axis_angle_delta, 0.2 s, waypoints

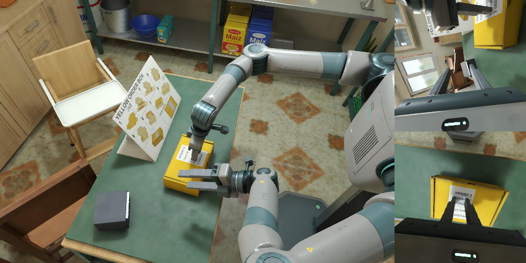R 654 32 94, 9 0 -100, 3 100 0, 28. L 640 212 219, 91 -2 -41, -41 1 -91, 60. Base. Camera 524 606 1004, 13 -60 -79, -97 -24 2

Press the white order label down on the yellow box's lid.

right position: -0.2 -3.1 7.0; rotation: -0.87 0.47 0.16 0.2; gripper: 4.7
left position: 0.0 0.0 -0.1; rotation: -0.06 -0.92 0.39 0.4
base: 0.0 0.1 0.0
